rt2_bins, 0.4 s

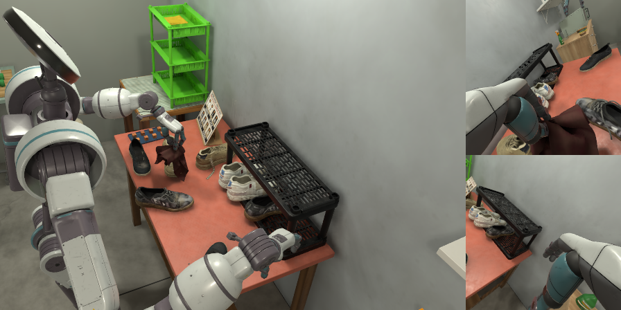R 536 -573 389, 17 7 -98, 92 33 18, 108, tips 21 -6 153, 30 122 155, 6 122 154. L 537 309 230, 10 -12 -99, -64 75 -16, 1, tips 19 -39 153, 32 -61 154, 7 -60 154. Base. Camera -20 -1189 1399, 40 69 -61, 88 -46 7

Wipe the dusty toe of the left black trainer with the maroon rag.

0 128 128 128 128 128 128 23 128 128 128 128 128 128 128 128 128 116 168 122 135 135 186 255 128 128 128 128 128 128 128 128 128 128 128 128
